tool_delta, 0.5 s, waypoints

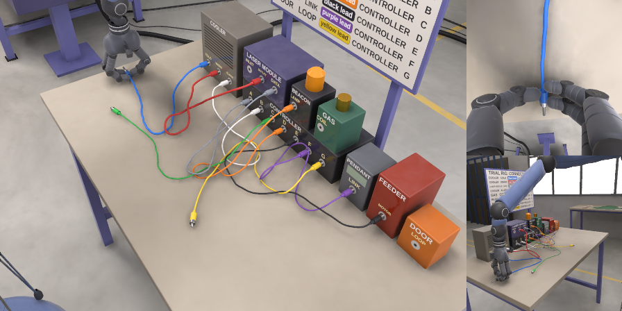R -342 867 1245, -3 100 9, -92 0 -39, 7, tips 0 -17 158, 15 8 161, -15 15 160. Base. Camera 874, 0 70 71, 100 0 0

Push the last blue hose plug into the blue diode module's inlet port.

R543463364504500539493t500503499i500497498m500497499 B500500500
